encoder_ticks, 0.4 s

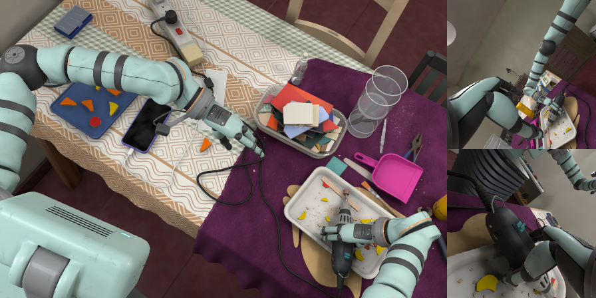R joints 86 48 -96 35 -63 106 22, 592 -277 24, 1 13 -99, -45 89 11, 60, tips 12 4 105, 18 76 105, 3 76 105. L joints 89 60 -61 106 126 -36 -20, 521 -9 274, 15 -50 -85, -12 84 -52, 49, tips 13 2 105, 13 -81 105, 5 -37 62. Torso joints 170. Base. Camera 126 -202 1155, 38 23 -90, 63 -77 7
3029,2591,961,2451,1336,3256,2302,60,12,4,105,18,76,105,3,76,105,3063,2732,1359,3252,3484,1639,1817,49,13,2,105,13,-81,105,5,-37,62,170,0,0,2048

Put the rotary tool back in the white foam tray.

3030,2595,961,2457,1337,3254,2306,61,12,2,105,18,77,105,4,76,105,3063,2732,1359,3252,3484,1639,1818,49,13,2,105,13,-81,105,5,-37,62,170,0,0,2048
